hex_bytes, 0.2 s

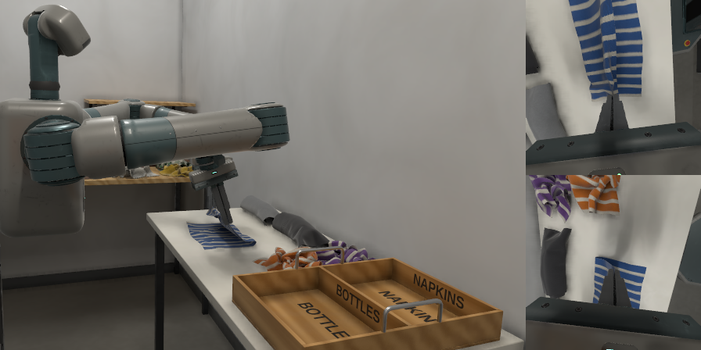R -90 363 1431, 30 95 11, -89 32 -32, 2. L -160 375 1674, 0 100 0, -94 0 -34, 2. Base. Camera 445, 1 16 99, 100 -4 0

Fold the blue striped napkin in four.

8018B88658A880F7FAFFF7FB85B886800800800FFF800800800
